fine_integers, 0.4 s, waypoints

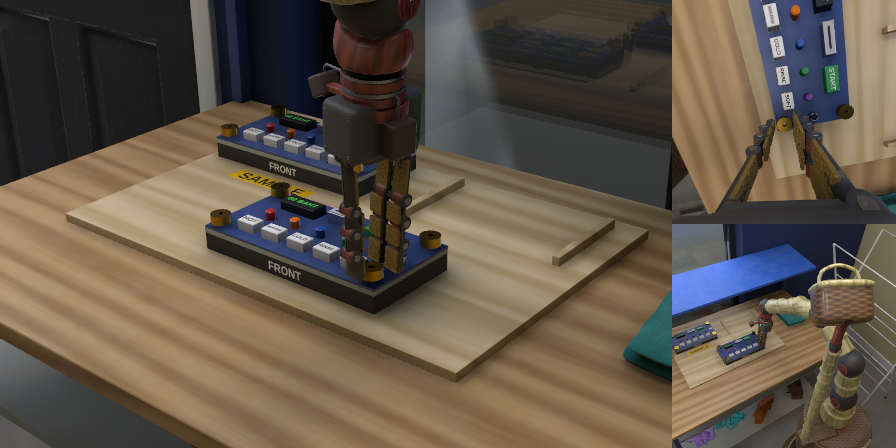R 575 239 77, 1 7 -100, 99 10 2, 29. Base. Camera -6 -603 589, 49 76 -42, 83 -55 -3
57507,23876,7668,-20742,-23049,-882,2927,0,0,0

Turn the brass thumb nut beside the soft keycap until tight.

57593,23831,7684,-7246,-30443,-1105,2930,18,-62,0
